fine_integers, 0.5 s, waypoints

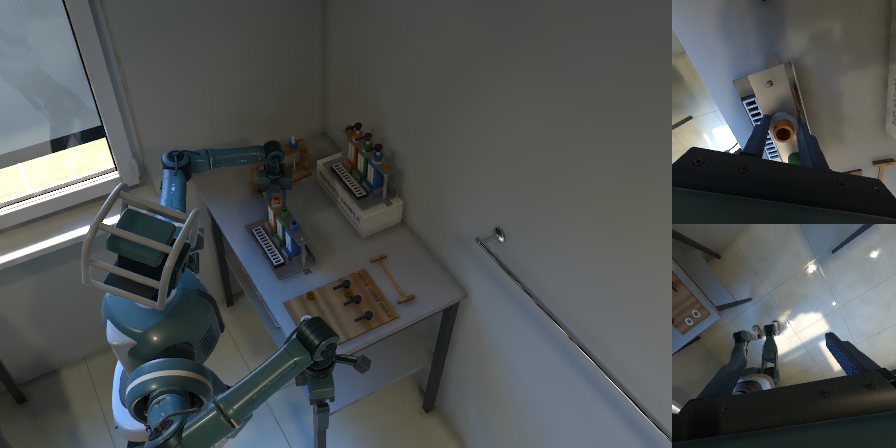R 362 -316 472, 0 0 -100, 0 -100 0, 110. L 348 602 145, -1 0 -100, 99 -17 -1, 37. Base. Camera 282 -953 1640, 12 68 -72, 99 -16 1
36167,-31642,47232,-31414,2,-7,11000,34824,60205,14524,-24025,-20187,56,3665,0,0,0

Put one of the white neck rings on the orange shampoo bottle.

36168,-31648,47226,-31414,2,-5,11000,34786,60216,14501,-24023,-20195,31,5164,4,2,0
